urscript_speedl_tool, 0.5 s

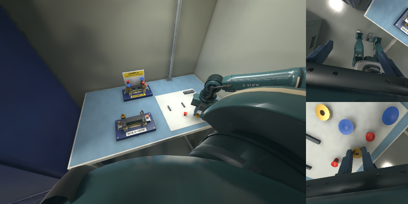R 251 455 349, 0 100 0, 88 0 -47, 22. L -332 143 20, 0 100 0, 82 0 57, 110. Base. Head -34 46. Camera 479, 0 71 70, 100 0 0

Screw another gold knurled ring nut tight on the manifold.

speedl(in_tool([-0.055, -0.065, -0.053, 0.00, 0.00, -0.63]), a=5) # right
rq_move(254) # right
speedl(in_tool([0.000, 0.000, 0.000, 0.00, 0.00, 0.00]), a=5) # left
rq_move(0) # left
set_base([0.000, 0.000, 0.000])
set_head([0.00, 0.00])
